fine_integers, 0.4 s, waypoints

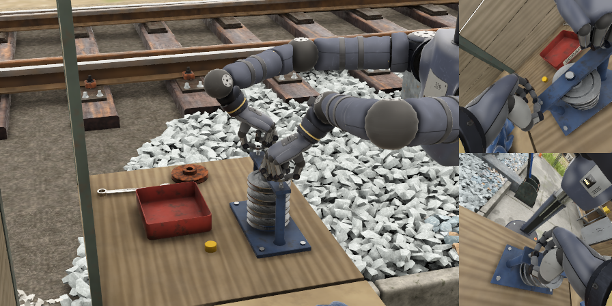R 529 -102 180, -1 0 -100, -100 -2 1, 5, tips 18 32 107, 19 60 108, 6 45 63, -10 43 56, -22 42 51. L 497 85 181, 0 0 -100, -100 -1 0, 5, tips 19 -32 107, 19 -60 108, 6 -45 63, -10 -43 56, -22 -42 51. Base. Camera 714 1505 929, -6 -90 -42, -100 7 -1
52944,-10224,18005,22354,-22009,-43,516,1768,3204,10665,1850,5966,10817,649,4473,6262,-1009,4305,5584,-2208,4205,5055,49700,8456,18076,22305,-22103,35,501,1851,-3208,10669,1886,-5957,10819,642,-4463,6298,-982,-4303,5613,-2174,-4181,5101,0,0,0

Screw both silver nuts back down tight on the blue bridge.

52939,-10263,16842,22281,-22098,-42,0,1779,3867,10320,1928,5072,10365,650,4425,6290,-1039,4242,5611,-2172,4206,5045,49730,8572,16962,22123,-22230,26,0,1776,-3902,10381,2022,-5081,10365,644,-4468,6294,-993,-4327,5603,-2138,-4180,5098,0,-1,2
